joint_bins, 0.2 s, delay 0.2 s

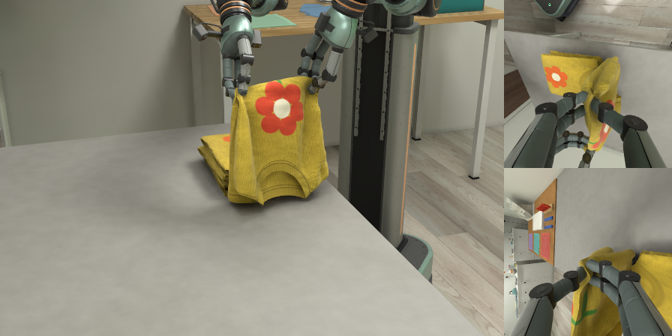R joints 63 -18 42 6 -61 144, 805 35 1015, 62 39 -68, -41 -59 -70, 0, tips 0 -9 145, 12 5 146, -12 6 146. L joints 69 -2 43 23 -106 -123, 702 129 1015, 6 -40 -92, 67 69 -25, 2, tips 0 11 146, 12 -7 147, -12 -8 146. Torso joints 682. Base. Camera 1886 626 1379, -82 -43 -39, -46 89 -1

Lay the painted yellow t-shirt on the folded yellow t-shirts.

128 128 128 128 128 128 0 128 128 128 128 128 128 128 128 128 128 128 128 128 128 128 0 128 128 128 128 128 128 128 128 128 128 120 119 128
